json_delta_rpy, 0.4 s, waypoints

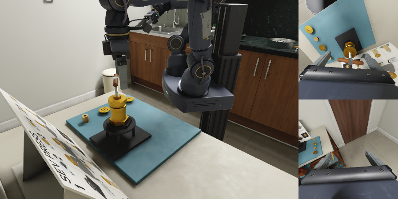R 288 -262 1081, 78 27 -57, 26 -96 -10, 110. L 422 451 1024, 0 0 -100, -11 99 0, 110. Base. Camera 413 1025 1248, -12 -87 -47, -99 14 0

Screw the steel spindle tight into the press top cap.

{"right": {"position": {"x": -0.2, "y": -0.1, "z": 0.0}, "rotation": {"roll": 0.0, "pitch": -0.1, "yaw": 0.0}}, "left": {"position": {"x": 18.3, "y": 11.6, "z": -1.0}, "rotation": {"roll": 0.2, "pitch": -0.2, "yaw": -0.2}, "grip": 0.89}, "base": {"forward": 0.0, "left": 0.2, "turn_left": -0.1}}
